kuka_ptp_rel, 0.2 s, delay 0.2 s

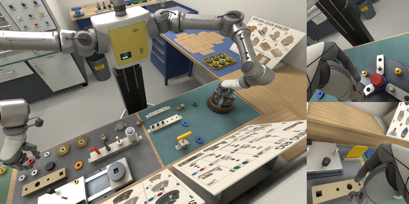R joints 45 112 -65 106 -112 48 -108, 474 -614 170, 0 1 -100, 71 -70 0, 10, tips 16 33 135, 17 71 136, 7 47 81, -11 43 71. L joints 73 64 -79 84 125 -96 -120, 574 361 112, 0 0 -100, 89 46 0, 0, tips 18 -42 123, 19 -62 124, 7 -48 70, -11 -46 62. Torso joints 771. Camera 897 -240 732, -60 27 -75, 47 88 -6

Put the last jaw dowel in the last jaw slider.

R: GRIP(10.6)
L: GRIP(0.6)
L: SET_thumb({thumb_x 0.0, thumb_y 1.0, thumb_z 1.0})
L: SET_index({index_x 0.0, index_y -1.0, index_z 1.0})
L: SET_middle({middle_x 0.1, middle_y 0.0, middle_z 1.4})
L: SET_ring({ring_x 1.0, ring_y 1.0, ring_z 2.1})
